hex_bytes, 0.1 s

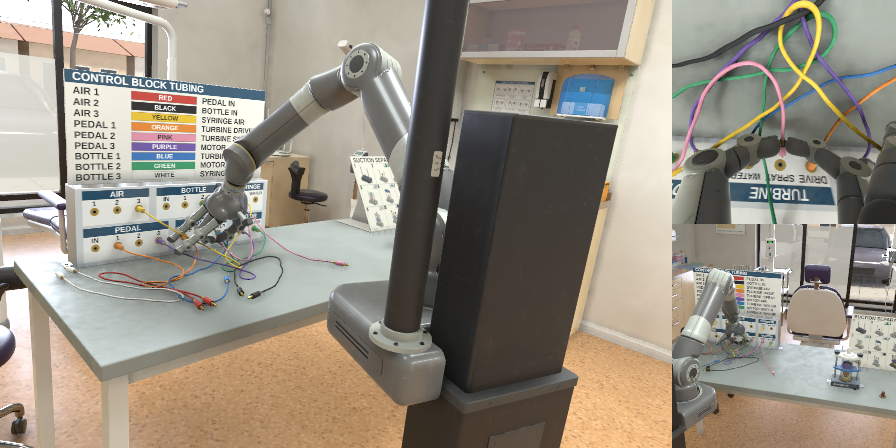R -302 393 1287, -31 91 29, -69 0 -72, 5, tips 0 -16 159, 30 126 156, 0 12 161, -30 113 167. Base. Camera 1283, 2 24 97, 100 -10 0

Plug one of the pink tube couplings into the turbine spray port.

7A5802829818800834FFA800800800800800800800800800800800800800800800
